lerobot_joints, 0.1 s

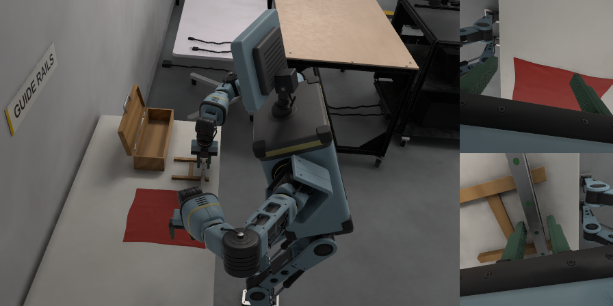R joints 88 55 -88 129 -112 84 -17, 354 -218 34, -1 1 -100, -100 -4 1, 32. L joints 136 65 -123 132 -88 68 -26, 362 262 129, -1 -12 -99, 100 0 -1, 110. Torso joints 437. Base. Camera 291 1263 1331, -2 -77 -63, -100 -4 8
{"right_j1.pos": 88.4, "right_j2.pos": 54.8, "right_j3.pos": -88.4, "right_j4.pos": 129.3, "right_j5.pos": -112.4, "right_j6.pos": 84.4, "right_j7.pos": -17.3, "right_grip.pos": 29, "left_j1.pos": 135.6, "left_j2.pos": 64.7, "left_j3.pos": -123.4, "left_j4.pos": 132.2, "left_j5.pos": -87.9, "left_j6.pos": 68.2, "left_j7.pos": -26.3, "left_grip.pos": 100, "t1.pos": 437.5, "forward.pos": 0.0, "left.pos": 0.0, "turn_left.pos": 0.0}

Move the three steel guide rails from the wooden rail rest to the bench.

{"right_j1.pos": 87.7, "right_j2.pos": 54.6, "right_j3.pos": -88.7, "right_j4.pos": 128.8, "right_j5.pos": -113.3, "right_j6.pos": 83.9, "right_j7.pos": -17.4, "right_grip.pos": 29, "left_j1.pos": 135.6, "left_j2.pos": 64.7, "left_j3.pos": -123.4, "left_j4.pos": 132.3, "left_j5.pos": -87.8, "left_j6.pos": 68.2, "left_j7.pos": -26.3, "left_grip.pos": 100, "t1.pos": 437.4, "forward.pos": -0.1, "left.pos": -0.2, "turn_left.pos": 0.0}
